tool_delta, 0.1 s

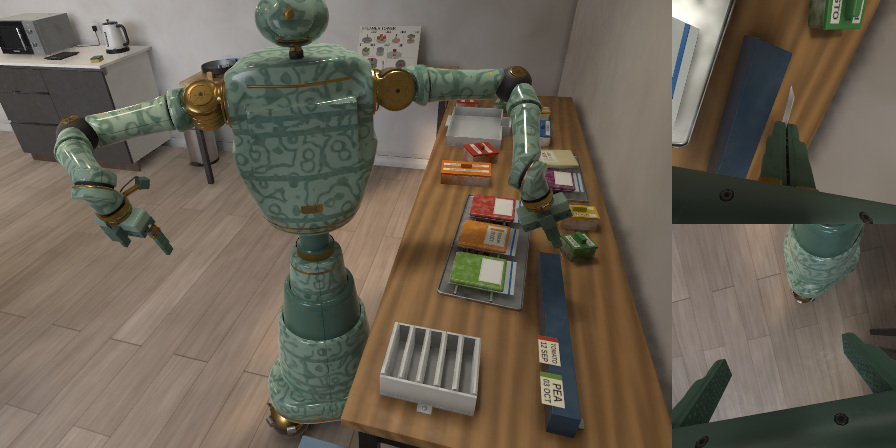R -479 608 863, 11 94 33, 95 0 -32, 110. L 510 695 920, 46 88 -8, 87 -47 -14, 0. Base. Camera 1702, -3 55 83, 100 6 0

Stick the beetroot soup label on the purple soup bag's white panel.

R500500500500500500500 L500500500500500500500 B469526540
